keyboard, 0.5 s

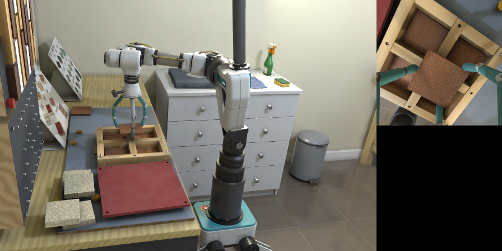R -194 678 1376, -1 100 1, -27 -1 96, 105, tips 0 -56 200, 52 30 199, -52 30 200. Base. Camera 784, 3 43 90, 100 -7 0

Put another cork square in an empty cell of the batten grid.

> d58 f20 s45 e1 x15 thumb 0 -1 0
